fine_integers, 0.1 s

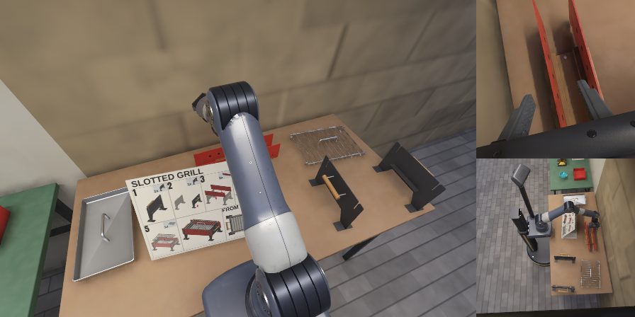R 655 -106 141, 0 -50 -86, -100 -2 1, 60. Base. Camera 15 126 784, 61 -24 -75, -36 -93 0
65481,-10555,14139,19491,-18971,5156,6036,0,0,0

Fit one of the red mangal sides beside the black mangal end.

65807,-10038,12643,19349,-19070,5118,6036,19,3,-2
